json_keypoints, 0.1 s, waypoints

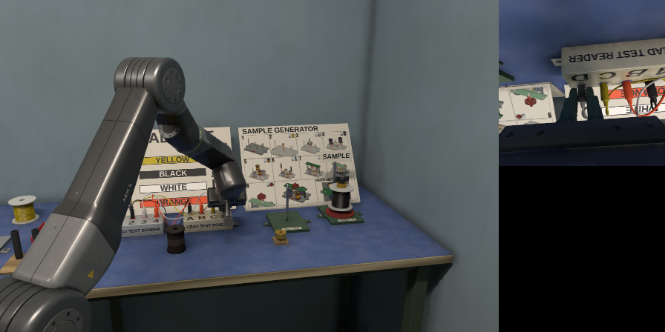R 732 279 61, 49 58 -65, -76 65 0, 13. Base. Camera -83 -516 535, 73 62 -29, 65 -76 0
{"arm": {"points": [672.6, 209.5, 138.3, 744.2, 268.5, 60.5, 719.4, 289.6, 60.5]}, "base": [0.0, 0.0, 0.000]}

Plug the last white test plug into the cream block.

{"arm": {"points": [672.7, 209.6, 141.1, 745.8, 266.1, 62.1, 716.3, 291.2, 62.2]}, "base": [0.3, -0.8, 0.000]}
